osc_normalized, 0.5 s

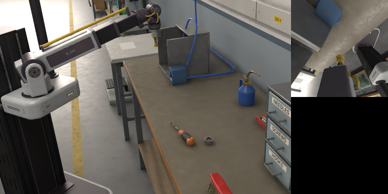R 413 538 209, 0 0 -100, 17 -99 0, 40. Camera 1470 -1043 795, -54 73 -42, 83 56 -9

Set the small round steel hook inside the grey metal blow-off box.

[0.491, -0.566, -0.016, -0.007, 0.011, 0.194, -1.00]
